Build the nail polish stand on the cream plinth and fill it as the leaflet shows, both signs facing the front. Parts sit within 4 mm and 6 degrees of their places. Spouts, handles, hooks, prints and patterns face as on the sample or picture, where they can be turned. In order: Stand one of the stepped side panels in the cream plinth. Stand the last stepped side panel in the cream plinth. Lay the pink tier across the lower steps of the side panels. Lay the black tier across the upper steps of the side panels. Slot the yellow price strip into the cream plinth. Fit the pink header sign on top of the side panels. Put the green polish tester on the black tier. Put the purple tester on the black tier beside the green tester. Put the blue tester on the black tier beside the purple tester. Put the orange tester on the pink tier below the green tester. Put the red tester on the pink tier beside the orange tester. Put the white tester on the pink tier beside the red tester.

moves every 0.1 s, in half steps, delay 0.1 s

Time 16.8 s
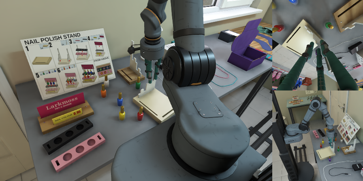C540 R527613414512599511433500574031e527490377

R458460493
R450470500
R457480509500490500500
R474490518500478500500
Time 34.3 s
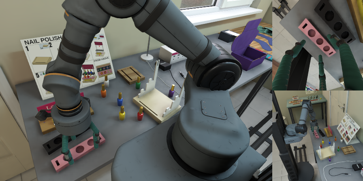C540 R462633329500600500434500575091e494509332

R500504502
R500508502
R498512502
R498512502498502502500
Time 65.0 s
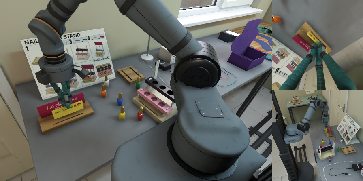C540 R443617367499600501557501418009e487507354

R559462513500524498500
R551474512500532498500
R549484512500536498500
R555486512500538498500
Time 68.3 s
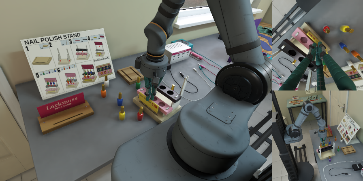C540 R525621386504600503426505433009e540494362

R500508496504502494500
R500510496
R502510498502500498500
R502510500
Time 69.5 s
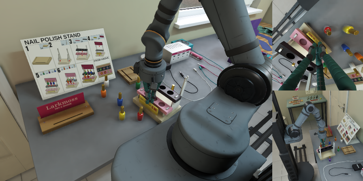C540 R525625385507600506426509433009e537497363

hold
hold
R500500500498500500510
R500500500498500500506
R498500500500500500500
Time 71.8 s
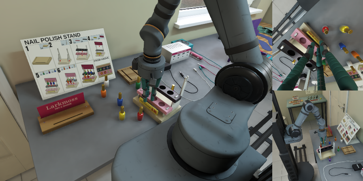C540 R522620385507600505427509433023e537494361

R440488495498478500540e474502494
R444492495496468500536
R446492496498464502500
R442492497498464502500
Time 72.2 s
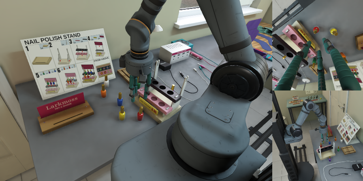C540 R510617384506600505438508422054e532494360

R434492495498464500500
R428492494498464500500
R424492494498464502500
R420492494498462502500
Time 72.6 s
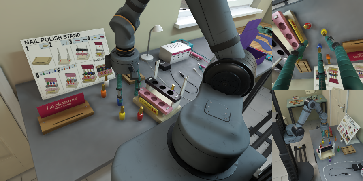C540 R496615383505600505461506408073e524495360

R418492493498462502500
R418494493498464500500
R418494493498464500500
R418492495498464502500
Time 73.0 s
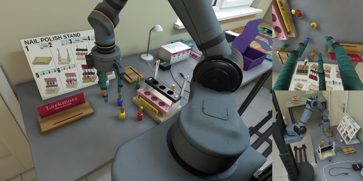C540 R479614382503600504488504401073e513497360

R418492495498464502500
R420494494498464502500
R424496494498464502500
R430496494498464502500
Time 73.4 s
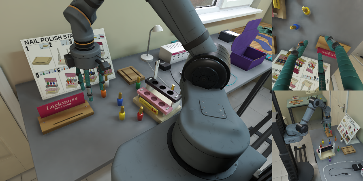C540 R461612381502600502515502401073e502500360

R436496495498464502500
R440496495500464502500
R446498496500464502500
R450500496498466502500
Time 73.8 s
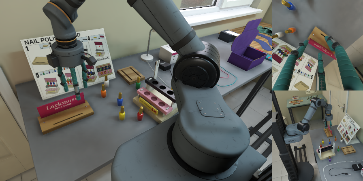C540 R447612379501600501541500409073e492504360

R444504497498478500500
R440508497500490500500
R452514496
R474518498
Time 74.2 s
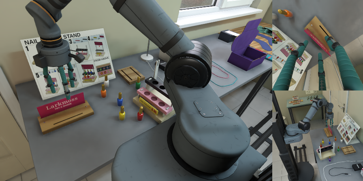C540 R435612379501600500557499418073e482508361

hold
R498502500
hold
hold
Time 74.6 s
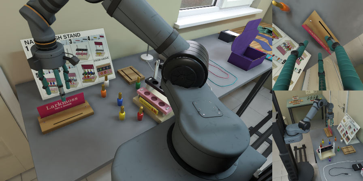C540 R432615379500600500557500418073e479511360

R498514500500500500462e500514502
R498528500
R498540500
R496544498
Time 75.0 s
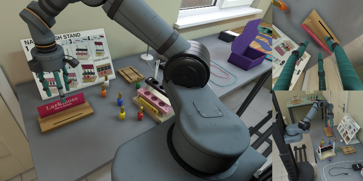C540 R431618378501600500557500418066e479513361

R496540498
R498532500
R500520500
R500510500
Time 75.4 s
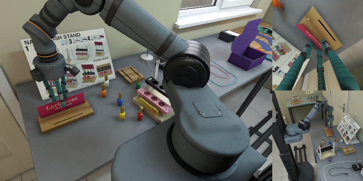C540 R431626378501600500557500418034e476518361

hold
hold
R500500500500500502466
hold
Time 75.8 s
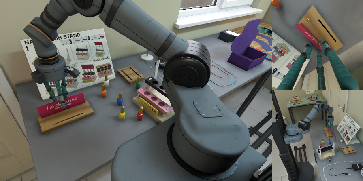C540 R431627378500600500557500418035e476519362

hold
hold
hold
hold
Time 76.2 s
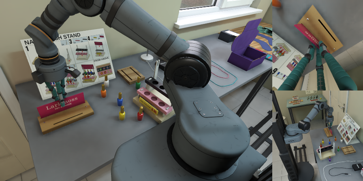C540 R431627378499600500557500418012e476519362

hold
hold
hold
hold
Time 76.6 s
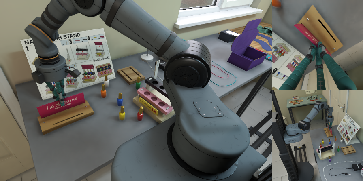C540 R431627378500600500557500418009e476519362

hold
hold
R500486500
R502470502
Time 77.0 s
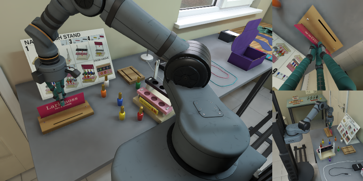C540 R431627378500600500557500418008e476519362

R514462503
R526462506
R545460512500506498500
R561460515500514498500
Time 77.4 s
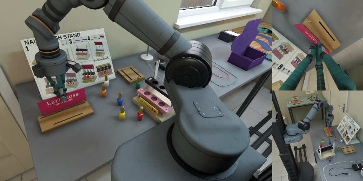C540 R433620379499600500557501418008e480513361

R569462516500524500500
R573464516498534500500
R581462519498538498500
R587460521498538498500
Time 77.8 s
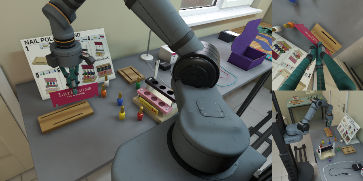C540 R448612382499600501542501409008e493504362

R592460524500536498500
R596460524500534498500
R598458524498534498500
R598458524498534498500
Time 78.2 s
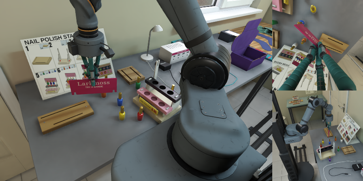C540 R467603387499600501516501401008e510495362

R598460524498536498500
R598460524498536498500
R596458524500534498500
R596458524500534498500e576484484
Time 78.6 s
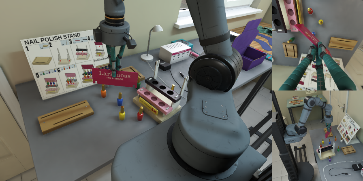C540 R488594392499600500489500401008e528488360

R596460524500534498500
R596460524498534498500
R598458524498534498500
R596460524500534498500
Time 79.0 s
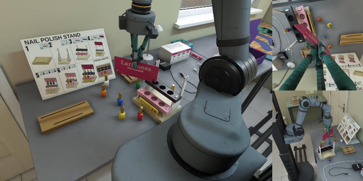C540 R509585397500600500464500407008e544484356

R593462522500536498500
R587466521500538498500
R579470520500538498500
R571476518500536498500
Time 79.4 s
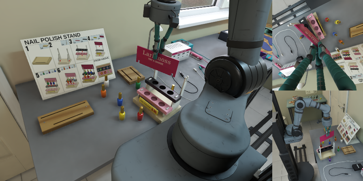C540 R529576402500600500441500420008e555482352

R565482517500524498500
R561486515500512500500
R545498512500506500500
R527510508
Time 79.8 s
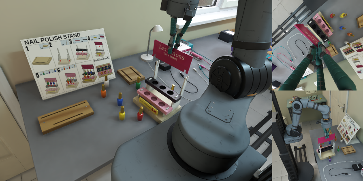C540 R544572405500600500427500432008e561482351

R510512505
R502508500
R500506500
R500504500
